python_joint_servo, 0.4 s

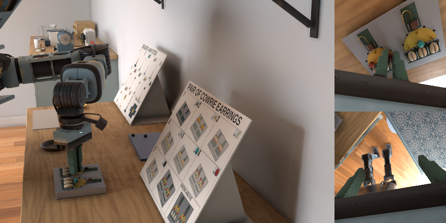R joints 149 52 -76 135 -50 102 -90, 288 -198 252, 0 0 -100, 0 -100 0, 110. L joints 125 30 -99 117 -88 82 -105, 421 92 39, 1 0 -100, -19 -98 0, 11. Torso joints 378. Base. Camera 982 -1059 530, -24 94 -26, 97 25 -2
right.servo_j([2.603, 0.903, -1.331, 2.350, -0.869, 1.772, -1.579])
right.gripper.move(0.110)
left.servo_j([2.189, 0.525, -1.732, 2.041, -1.539, 1.436, -1.826])
left.gripper.move(0.011)
torso.move(0.378)
base.move(0.000, 0.000, 0.000)

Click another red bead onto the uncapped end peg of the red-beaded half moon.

right.servo_j([2.601, 0.901, -1.332, 2.345, -0.871, 1.774, -1.582])
left.servo_j([2.167, 0.524, -1.748, 2.035, -1.565, 1.420, -1.829])
left.gripper.move(0.000)
